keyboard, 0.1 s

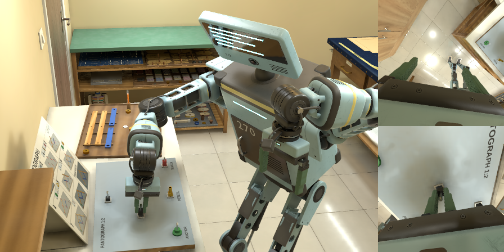R -149 1014 1290, -10 99 7, -99 -9 -14, 15. L 239 679 994, 0 100 0, -61 0 79, 110. Base. Camera 1067, 1 47 88, 100 -1 0

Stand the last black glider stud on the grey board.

R> f2 i1 j1 x7
